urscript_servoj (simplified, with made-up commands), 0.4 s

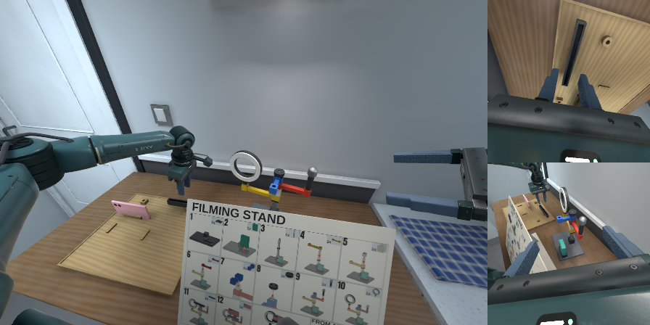R joints 29 45 11 126 -83 82 -26, 417 -206 351, 47 80 -37, 88 -42 21, 110. L joints 96 50 -104 84 -93 87 -55, 524 342 127, 0 17 -99, -100 -2 -1, 35. Torso joints 491. Base. Camera 116 20 531, 83 19 -53, 22 -97 0
right: servoj([0.5138, 0.7868, 0.1922, 2.1962, -1.4526, 1.4379, -0.4542])
right: rq_move(0)
left: servoj([1.6829, 0.8687, -1.8155, 1.4645, -1.6241, 1.5133, -0.9521])
left: rq_move(175)
set_torso([0.491])
set_base([0.000, 0.000, 0.0000])

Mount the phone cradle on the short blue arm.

left: servoj([1.6476, 0.8651, -1.8599, 1.4542, -1.6383, 1.4401, -0.9420])
set_base([0.000, 0.000, -0.0001])
